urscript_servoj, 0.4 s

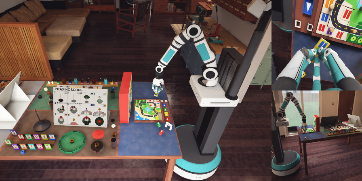R joints 19 25 129 0 25 21, 435 -126 858, 0 0 -100, 78 -63 0, 6, tips 0 -11 147, 10 -3 147, 6 9 147, -7 9 147, -11 -3 147. Torso joints 689. Base. Camera 680 1213 1880, -3 -80 -60, -100 2 2
servoj([0.3246, 0.4425, 2.2568, -0.0034, 0.4408, 0.3588])
rq_move(245)
set_thumb([0.000, -0.011, 0.147])
set_index([0.010, -0.003, 0.147])
set_middle([0.006, 0.009, 0.147])
set_ring([-0.007, 0.009, 0.147])
set_little([-0.011, -0.003, 0.147])
set_torso([0.689])
set_base([0.000, 0.000, 0.0000])

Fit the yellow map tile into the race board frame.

servoj([0.0428, 0.3891, 2.3258, 0.0000, 0.4296, 0.4768])
rq_move(255)
set_thumb([0.000, 0.003, 0.138])
set_index([-0.008, 0.002, 0.135])
set_middle([-0.005, -0.008, 0.134])
set_ring([0.005, -0.006, 0.135])
set_little([0.008, 0.003, 0.135])
set_base([0.000, 0.000, 0.0001])
